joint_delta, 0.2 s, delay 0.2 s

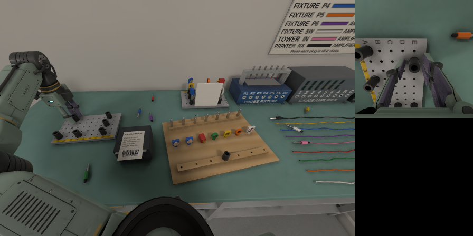R joints -64 100 82 63 -96 -102 97, 766 334 40, 0 0 -100, 99 -13 0, 38. Torso joints 568. Base. Camera 235 -20 451, 69 -18 -70, -25 -97 0

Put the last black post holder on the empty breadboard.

R507522487485490478500500 B500500500
